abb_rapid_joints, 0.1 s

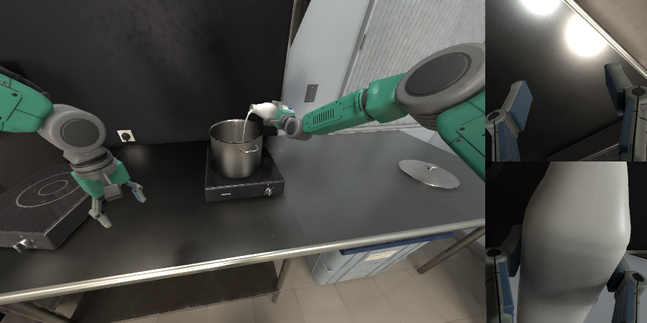R joints 113 15 27 69 -18 37 87, 849 -236 242, 98 19 -2, 7 -23 97, 70. L joints 150 17 19 119 -37 -42 91, 430 249 153, 0 0 -100, -80 60 0, 72. Torso joints 385. Base. Camera 135 -12 485, 81 -10 -58, -12 -99 0
T_ROB_R: MoveAbsJ [113.0,14.9,26.8,69.0,-18.1,37.0,87.4], vmax, fine, tool0;
T_ROB_R: g_MoveTo 70.2;
T_ROB_L: MoveAbsJ [150.4,16.7,18.7,119.4,-36.8,-41.5,91.5], vmax, fine, tool0;
T_ROB_L: g_MoveTo 71.5;
Set_torso [384.8];
Set_base [0.0,0.0,0.0];

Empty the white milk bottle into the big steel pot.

T_ROB_R: MoveAbsJ [113.4,14.4,25.9,69.4,-18.1,38.1,86.0], vmax, fine, tool0;
T_ROB_R: g_MoveTo 60.6;
T_ROB_L: MoveAbsJ [150.5,16.7,18.7,119.6,-36.8,-41.4,91.5], vmax, fine, tool0;
Set_base [0.0,-0.1,0.0];
